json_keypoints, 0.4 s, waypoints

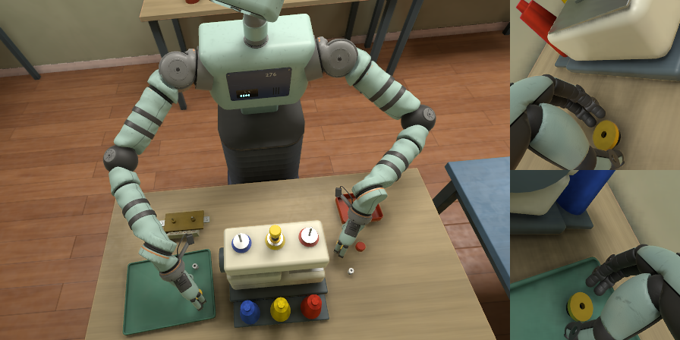R 641 -235 31, 0 0 -100, 87 50 0, 41, tips 13 13 104, 20 66 105, 6 66 105. L 534 208 19, 0 0 -100, -86 50 0, 36, tips 13 -15 104, 20 -64 105, 5 -64 105. Base. Camera 817 -31 903, -55 -1 -83, 7 100 -6
{"right": {"points": [641.9, -234.4, 150.6, 615.1, -249.9, 30.7, 667.8, -219.5, 30.4], "thumb": [12.9, 12.9, 104.5], "index": [19.6, 66.4, 105.2], "middle": [5.7, 66.2, 104.9]}, "left": {"points": [534.2, 207.5, 139.1, 509.6, 221.8, 19.2, 558.3, 193.5, 19.0], "thumb": [12.9, -15.2, 104.3], "index": [20.0, -63.9, 105.1], "middle": [5.2, -64.4, 104.9]}, "base": [0.0, 0.0, 0.000]}

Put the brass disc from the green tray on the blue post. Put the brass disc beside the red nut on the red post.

{"right": {"points": [642.0, -234.4, 145.3, 616.9, -249.2, 25.4, 666.5, -220.7, 25.1], "thumb": [12.9, 14.1, 104.5], "index": [19.6, 64.1, 105.2], "middle": [5.7, 63.8, 104.9]}, "left": {"points": [534.1, 207.6, 139.2, 509.4, 222.0, 19.2, 558.3, 193.5, 19.1], "thumb": [13.0, -15.1, 104.8], "index": [19.8, -63.6, 105.0], "middle": [5.2, -64.6, 105.4]}, "base": [0.0, 0.1, 0.000]}
